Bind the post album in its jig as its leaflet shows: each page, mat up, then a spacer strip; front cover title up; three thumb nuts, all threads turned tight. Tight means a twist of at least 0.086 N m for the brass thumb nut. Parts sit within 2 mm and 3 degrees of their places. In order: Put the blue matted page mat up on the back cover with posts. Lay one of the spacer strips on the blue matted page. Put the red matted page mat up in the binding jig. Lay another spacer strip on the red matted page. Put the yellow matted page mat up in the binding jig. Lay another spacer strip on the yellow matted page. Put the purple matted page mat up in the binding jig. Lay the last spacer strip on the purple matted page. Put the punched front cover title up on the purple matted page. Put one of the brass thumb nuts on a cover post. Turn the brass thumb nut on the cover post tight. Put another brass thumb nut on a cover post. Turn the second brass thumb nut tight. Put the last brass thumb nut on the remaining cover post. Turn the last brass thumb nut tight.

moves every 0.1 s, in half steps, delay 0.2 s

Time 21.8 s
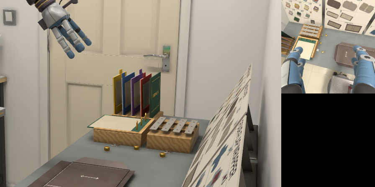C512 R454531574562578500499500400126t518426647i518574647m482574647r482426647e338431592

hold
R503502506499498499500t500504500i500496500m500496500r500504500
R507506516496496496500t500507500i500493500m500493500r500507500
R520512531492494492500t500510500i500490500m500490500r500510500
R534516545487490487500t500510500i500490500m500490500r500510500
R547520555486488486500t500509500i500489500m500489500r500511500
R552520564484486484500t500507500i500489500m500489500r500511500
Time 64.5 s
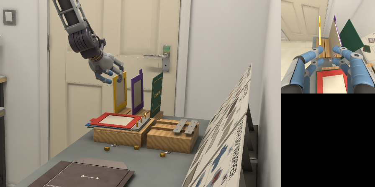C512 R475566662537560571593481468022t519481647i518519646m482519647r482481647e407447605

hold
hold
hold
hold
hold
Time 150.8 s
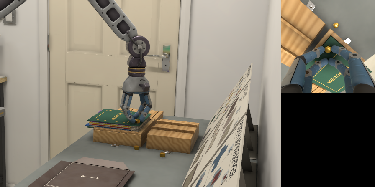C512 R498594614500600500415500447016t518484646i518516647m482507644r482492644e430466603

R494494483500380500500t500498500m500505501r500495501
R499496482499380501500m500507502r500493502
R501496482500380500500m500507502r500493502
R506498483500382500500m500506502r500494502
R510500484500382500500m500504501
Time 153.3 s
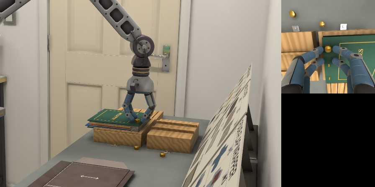C512 R501593615499600500402499518022t518481646i518519647m482518646r482481647e432468603

hold
Rt501501500i500497499m500499500r500502500
Rt501505500i500494499m500496500r500505500
Ri500494500
Rt500505500m500496500r500505500
Rt500502500i500499500m500498500r500501500
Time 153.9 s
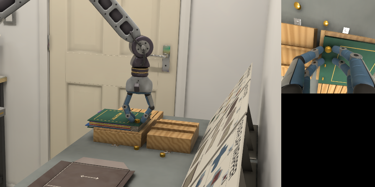C512 R501594615499600500400499507021t518481646i518518647m482518646r482482646e432468603

R500500500501508499500t500504498i500493497m500495498r500506498
R507500499501550499500t500508496i500486494m500489495r500511495
R514500494500594500500t500511495i500483492m500486494r500515493
R517500492500614500500i500484493r500511495
R514500489500618500500t500511496i500483493m500492497r500508497
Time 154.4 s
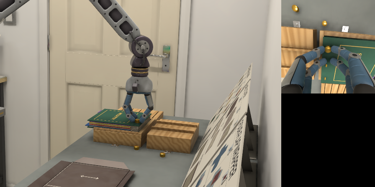C512 R501594614500600500403500523013t519485646i518515646m482511645r482490645e432468603

R511500486500620500500
R509500483500620500500
R504500482500620500500
R499498482500620500500
R494498483500618500500
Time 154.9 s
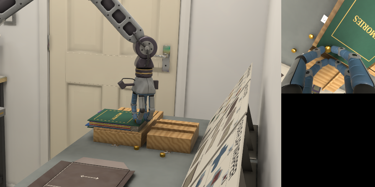C512 R505594611500600500476500597012t519486646i518514646m482506643r482494643e434470601

R492500483500618500500
R489500486501620501500
R486500489501620501500
R483500491500620500500
R482498496500620500500
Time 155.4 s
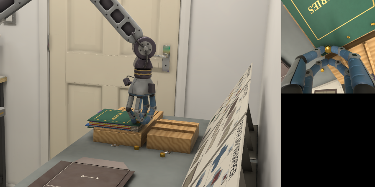C512 R503594607500600500577501564012t519486646i518514646m482506643r482495643e433469599

R482498501500620500500
R482500504500618500500
R483500508500618500500
R486498511500620500500
R490498516500620500500
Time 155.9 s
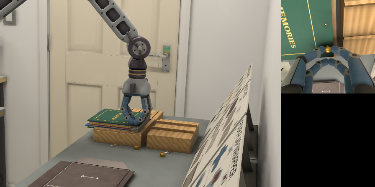C512 R499594606500600500595500469012t519486646i518514646m482506643r482495643e431466598

R493500518500620500500
R496500518500620500500
R500498520500620500500
R504500518500620500500
R508500517500618500500
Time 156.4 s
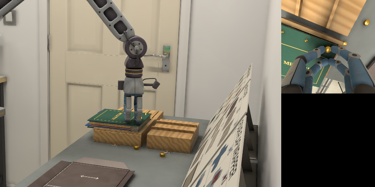C512 R496594610500600500503500400012t519486646i518514646m482506643r482495643e430465601

R511500514500618500500
R514500511500610500500
R508498506500568500500
R504500501500524500500
R500500500
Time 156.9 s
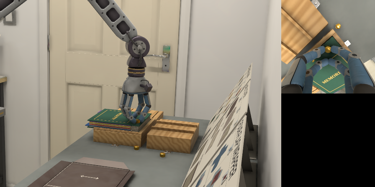C512 R498594614499600500413499451012t519486646i518514646m482506643r482495643e431467603

hold
Rt500509496i500488495m500494497r500506497
Rt500503499i500496499m500498499r500502499
Rt500499500i500501500m500501500r500499500
hold
R500500500500492500500t500499500i500501500m500501500r500499500
R493498496500450500500m500501500r500499500
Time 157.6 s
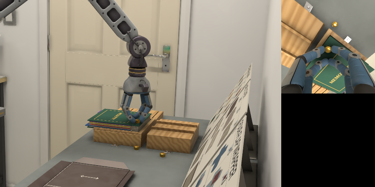C512 R498594614499600500408499461014t519485647i518515647m482507643r482494644e431467603

R489496491500406500500t500497500i500503500m500503500r500497500
R487494487500386500500m500503500r500497500
R490494484500382500500
R494492483501380499500i500501500m500505502r500494502
R499494482500380500500m500506502r500493502
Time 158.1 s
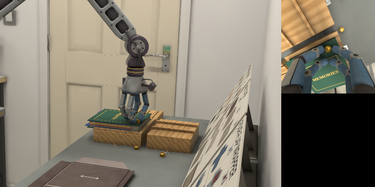C512 R496593613499600500445499417020t519482647i518518647m482510643r482491644e430465602

R503498480500380500500m500507502r500493502
R507500482500380500500m500505502r500495502
R510500484500382500500
R513500487500382500500r500498501
R516500490500380500500m500501500
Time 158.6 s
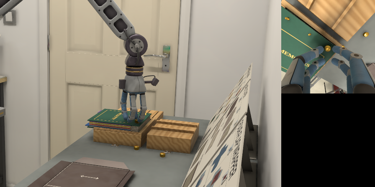C512 R496592608500600500551500414022t519481647i518519647m482517646r482483646e429464599

R517500494500380500500
R517500497500380500500
R518500501500380500500
R518500504500382500500
R516502510500382500500
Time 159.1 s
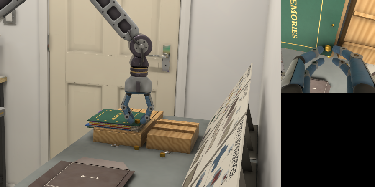C512 R500592606499600500600501497022t519481647i518519647m482519647r482482647e431466598

R513500513500380500500
R510500516500380500500
R507500518500380500500
R503502520500380500500
R497502520500382500500
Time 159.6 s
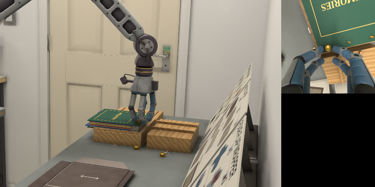C512 R504592608499600500536500593022t519481647i518519647m482519646r482482647e433469599

R494502517501382499500
R490504516501380499500
R487506513500380500500
R484506510499382499500
R484506507500390500500
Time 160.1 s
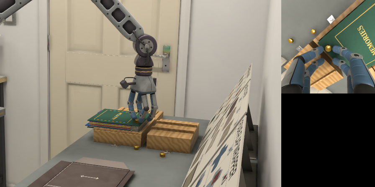C512 R504593613500600500432500573022t519481647i518519647m482519646r482482647e433469602

R489504503500430500500
R496502501500474500500
hold
hold
Rt500502500i500498500m500499500r500502500
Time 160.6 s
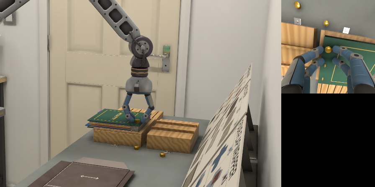C512 R500594615500600500400500506022t519481647i518519647m482519646r482482647e432468603

Rt500505500i500495500m500495500r500506500
Rt500505500i500495500
Rt500505500i500495500m500495500r500505500
Rt500501499i500498499m500499499r500502499
R501500499500508500500t500505498i500492497m500494498r500507497
R508500497500550500500t500510496i500485494m500489495r500512494
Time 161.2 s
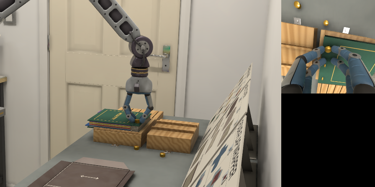C512 R500594615500600500400500506015t519485647i518516647m482514647r482487647e432468603

R516500496500594500500t500512495i500483492m500486494r500515493
R516500493500614500500i500483493r500510495
R513500487500620500500t500512495i500482492m500491496r500508496
R510500484500620500500i500482493r500508497
R507500484500620500500
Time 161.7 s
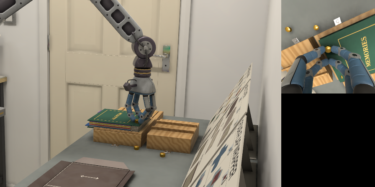C512 R503594613500600500427500569012t519486646i518515646m482507643r482495643e433470603

R503498483500620500500
R499498482500620500500
R496500482500618500500
R492500483500618500500
R489498486500620500500
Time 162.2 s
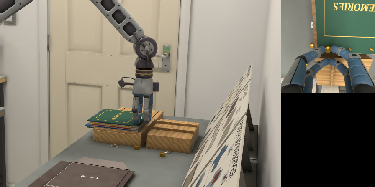C512 R504594609500600500530500595012t519486646i518514647m482507643r482495643e434470600

R486498489500620500500
R482500493500620500500
R482500496500620500500
R482500501500620500500
R482500504501620499500
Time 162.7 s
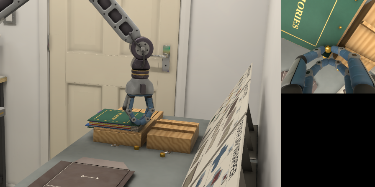C512 R501594606500600499599500514012t518486646i518514647m482507643r482495643e432468598

R483500508501620499500
R486498511501618501500
R489498514501618501500
R493500518500620500500
R497500520500620500500
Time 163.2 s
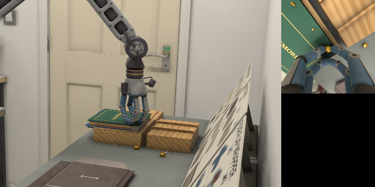C512 R496594607500600500565500424012t519486646i518514647m482507643r482495643e430465599

R500500520500620500500
R504500518500620500500
R508500517500620500500
R511500514500620500500
R514500511500610500500
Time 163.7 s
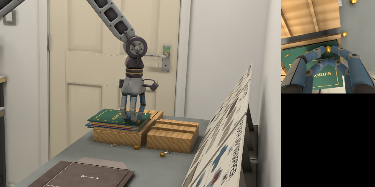C512 R496594613500600500450500414012t518486646i518515647m482507643r482495643e430466602

R508500506500570500500
hold
hold
hold
Rt500506498i500491497m500496499r500504499
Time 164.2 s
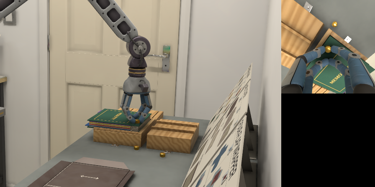C512 R498594614500600500408499461012t518486646i518514647m482507643r482495643e431467603

Rt500501500i500499500m500499500r500501500
Rt500499500i500501500m500501500r500499500
R500500500500492500500
R494498497500450500500t500499499i500501499m500501499r500499499
R489496491500406500500i500501500r500499500
R487494487500386500500t500496500i500503500m500503500r500496500
R490492484500382500500i500504500
R494492483500380500500t500498500i500502500m500504501r500494501
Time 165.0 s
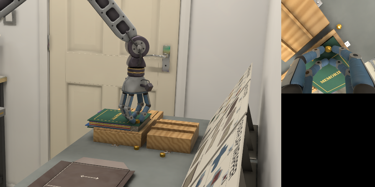C512 R497594614499600500421499439017t518484647i518517647m482509644r482494643e430466603

R499496482500380500500m500505502r500492502
R501498482500382500500m500506502r500492502
R506498483500382500500m500505502r500494502
R510500484500380500500m500504501r500496501
R513500487500380500500
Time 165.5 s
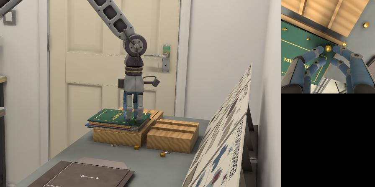C512 R496592609500600500530500405022t518482646i518520647m482515645r482485645e429464600

R516500490500380500500
R520500494500380500500
R520500497500380500500
R518500501500382500500
R517500506500382500500
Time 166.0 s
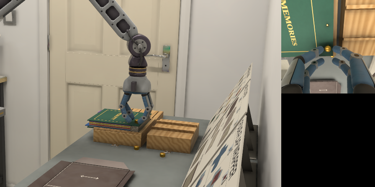C512 R500592606500600500599500486022t518482646i518520647m482519646r482482646e431466598

R514502511500380500500
R513500513499380499500
R510500516499380499500
R507500518500380500500
R503500520500382500500
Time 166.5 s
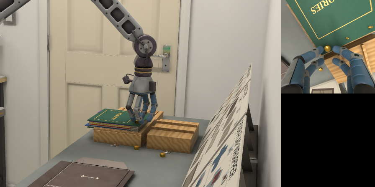C512 R504592608500600500556500583022t518482646i518520647m482519646r482481646e433469599

R499502518500382500500
R494502517500380500500
R490504516500380500500
R486506514500380500500
R484508510500382500500
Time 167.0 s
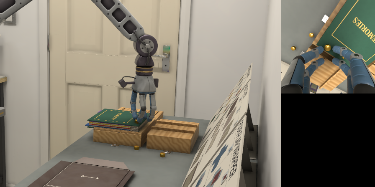C512 R504592613500600500450500587022t518482646i518520647m482519646r482481646e433469602

R484506507500390500500
R489502503500430500500
R496500501500474500500
hold
hold
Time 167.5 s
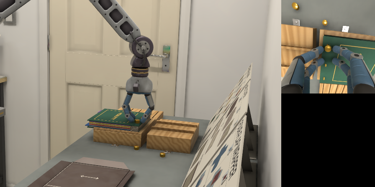C512 R500594615499600500400499508022t518482646i518520647m482519646r482481646e432468603

Rt500501500i500498499m500499500r500501500
Rt500504500i500494499m500496500r500504500
Ri500495500
Rt500504500i500496500m500496500r500504500
Rt500505500i500501500m500496500r500504500
Rt500499500m500496501r500504501
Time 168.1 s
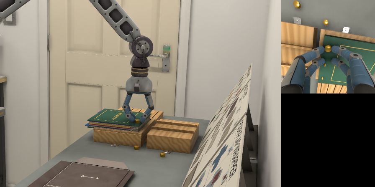C512 R500594615499600500400499506016t518484646i518516646m482516646r482484646e432468603

Rt500499500m500496501r500504501
Rm500496500r500504500
Rm500494500r500506500
Rm500494500r500506500
Rm500495500r500505500
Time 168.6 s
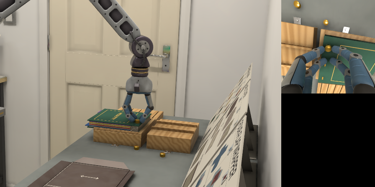C512 R500594615499600500400499507017t518484647i518517646m482511647r482489647e432468603

Rt500512495i500485494m500485492r500515492
Rt500523489i500469485m500471481r500529481
Rt500531483i500459475m500461470r500539470
R501500499500508500500t500529484i500461476m500463472r500537472
R508500497500550500500
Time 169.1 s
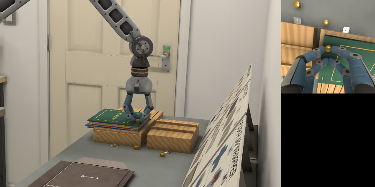C512 R500594615499600500400499507012t518487646i518515645m482505646r482495646e432468603

R514500494500594500500
R516500490500614500500
R513500487500620500500
R510500484500620500500
R506500483500620500500
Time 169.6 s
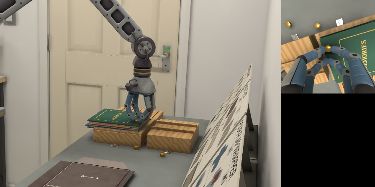C512 R503594614500600500420500560011t518488646i518514645m482505645r482495645e433470603

R501500482500620500500
R499500482500618500500
R496500482500612500500
R494500486500602500500
R492500489501588501500
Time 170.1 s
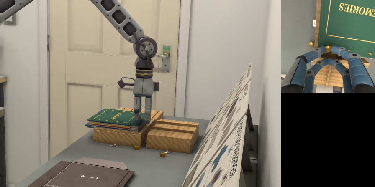C512 R504594609500600500519500598011t518488646i518514645m482505645r482495645e434470600

R490500493501576501500
R490500496500566500500i500474483m500462472r500538472
R493500496500556500500
R497498497500536500500t500496503i500508506m500499501r500501501
R499498499500514500500t500499503i500505506
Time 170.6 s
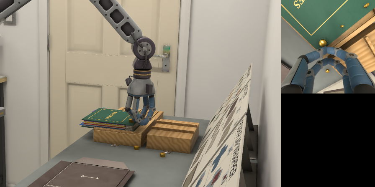C512 R502594606499600500584501555000t518494643i518502641m482505645r482495645e433469599

R500500500i500504505
R500502500500500500500t500503501i500499502
Rt500503499i500496498m500492497r500507497
R500500500t500513494i500481491m500479489r500521489
R500498500t500510494i500486492m500483491r500517491
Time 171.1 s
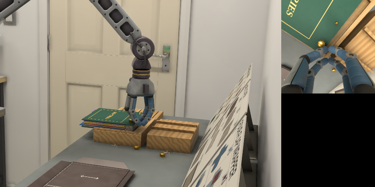C512 R502594606499600500591501541000t518493647i518508647m482507648r482493648e433468598

R503488500t500502497i500494496m500493495r500508495
R503480500500502500500t500491500i500507500m500507499r500493499
R497474500500508500500t500486501i500514501m500515500r500485500
R487478501500518500500t500487501i500514502
R480488503500530500500
R479498504500538500500
